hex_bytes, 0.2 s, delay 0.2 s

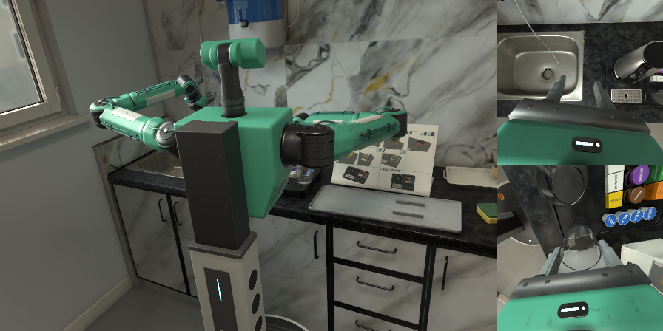R 176 675 1504, 1 100 0, 49 -1 87, 73. L -259 460 1777, 24 81 53, 79 15 -59, 56. Base. Camera 804, -4 39 92, 99 10 0

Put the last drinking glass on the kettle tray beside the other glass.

81A7F883D80080080065E8058087FD8008008007CB800800800
